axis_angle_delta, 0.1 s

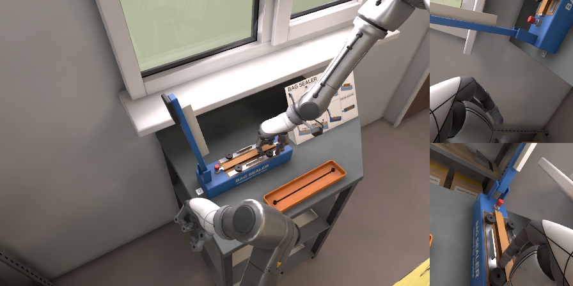R 591 -197 803, 0 1 -100, 55 84 1, 20, tips 14 26 134, 16 76 135, 7 48 73, -11 45 65. L 450 171 872, 10 57 -82, -100 7 -7, 9, tips 17 -33 122, 19 -69 123, 6 -47 80, -11 -44 71. Base. Camera 152 238 1506, 60 -32 -73, -52 -85 -5

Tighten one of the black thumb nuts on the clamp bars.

right position: 0.0 0.0 0.9; thumb: 0.0 0.0 0.0; index: 0.0 0.0 0.0; middle: 0.0 0.0 0.3; ring: 0.0 -0.1 0.5
left position: 0.0 0.0 0.0; gripper: 0.8; thumb: 0.0 0.0 0.0; index: 0.0 0.1 0.0; middle: 0.0 0.0 0.0; ring: 0.0 0.0 -0.1
base: 0.0 0.0 0.0
